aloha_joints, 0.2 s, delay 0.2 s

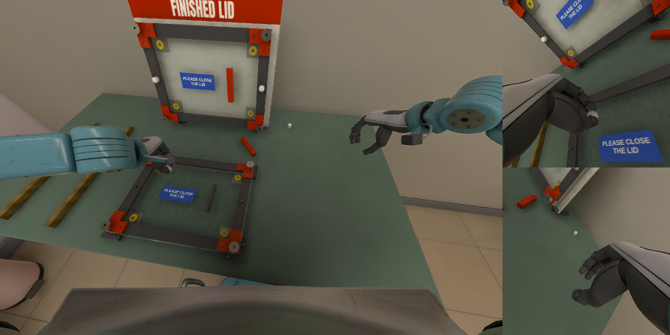R joints 91 78 -84 120 70 -56 30, 492 -320 139, -1 0 -100, 95 30 -1, 30, tips 15 24 124, 24 70 125, 7 69 126. L joints 94 63 -97 138 41 -85 95, 442 248 102, 1 0 -100, -97 -26 -1, 8, tips 15 -35 124, 25 -58 125, 6 -58 125. Torso joints 257. Base. Head 0 55. Camera 160 1 500, 57 0 -82, 0 -100 0
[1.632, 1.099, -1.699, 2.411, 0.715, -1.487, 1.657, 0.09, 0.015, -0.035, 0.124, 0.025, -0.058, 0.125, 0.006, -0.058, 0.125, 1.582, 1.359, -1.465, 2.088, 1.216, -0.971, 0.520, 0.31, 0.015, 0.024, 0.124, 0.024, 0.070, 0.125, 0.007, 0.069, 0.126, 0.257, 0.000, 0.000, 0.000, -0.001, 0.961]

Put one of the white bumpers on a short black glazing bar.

[1.633, 1.097, -1.699, 2.409, 0.716, -1.490, 1.657, 0.00, 0.016, -0.047, 0.120, 0.023, -0.051, 0.123, 0.006, -0.052, 0.123, 1.581, 1.361, -1.465, 2.088, 1.215, -0.968, 0.519, 0.31, 0.014, 0.024, 0.124, 0.024, 0.070, 0.125, 0.007, 0.069, 0.126, 0.257, -0.004, -0.002, 0.097, 0.001, 0.961]
